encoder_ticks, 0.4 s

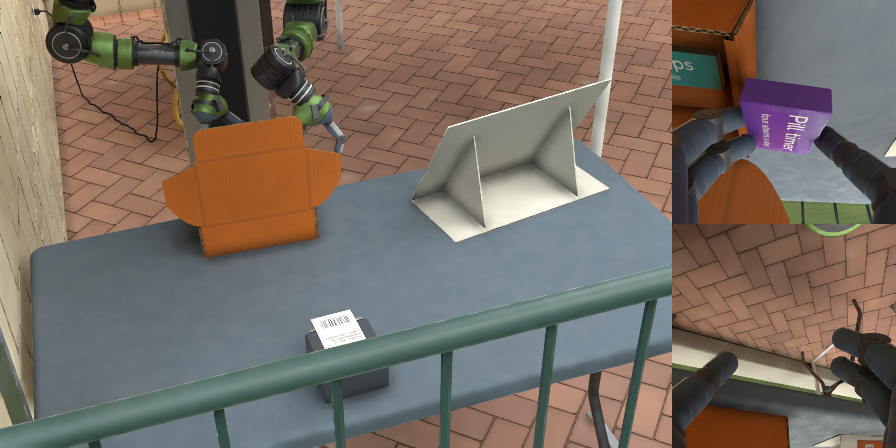R joints -81 -27 110 -44 -98 -36, 231 -25 780, 35 26 -90, -59 81 0, 69, tips 0 -43 145, 12 43 147, -12 42 146. L joints -23 -4 105 -47 -96 -64, 500 157 862, 43 2 -90, -2 100 1, 44, tips 0 31 145, 12 -32 147, -12 -28 146. Torso joints 668. Base. Camera 2191 -147 1876, -81 16 -57, 23 97 -5
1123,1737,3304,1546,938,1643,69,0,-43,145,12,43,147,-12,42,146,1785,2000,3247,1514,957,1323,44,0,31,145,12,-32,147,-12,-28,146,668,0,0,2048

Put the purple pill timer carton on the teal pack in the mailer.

1123,1737,3304,1546,939,1643,69,0,-44,145,12,43,147,-12,42,146,1654,2116,3112,1508,896,1424,29,0,21,143,12,-19,144,-12,-25,146,668,0,0,2048
